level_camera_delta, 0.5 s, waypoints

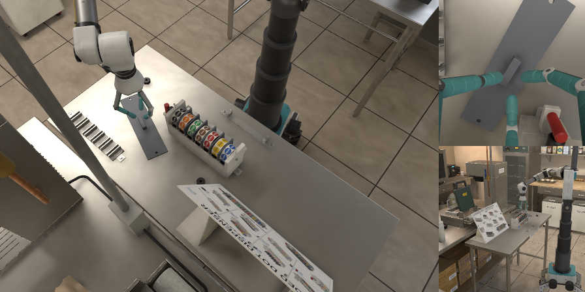R -249 927 630, 0 100 0, 89 0 46, 28, tips 0 -20 199, 18 10 199, -18 10 200. Base. Camera 998, 1 88 48, 100 -1 0

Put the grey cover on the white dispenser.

R499554500499500500499t500500500i499500500m500500500 B500500500
